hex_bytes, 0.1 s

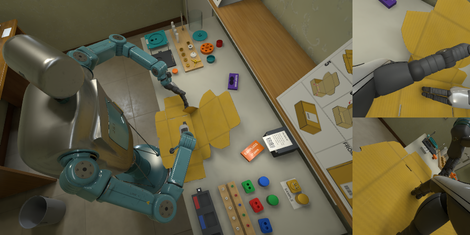R -68 979 382, 10 99 4, -19 -2 98, 96, tips 15 -12 123, 21 105 125, 4 107 125. L -108 883 523, -2 41 -91, -69 -67 -28, 94, tips 116 -11 65, 23 -119 118, 4 -121 123. Base. Camera 993, -11 88 45, 99 13 0

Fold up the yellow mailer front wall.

80080080080080080000080080080080080080080080080072A89B7C77BB86782703A800800800800800800800800800800800800
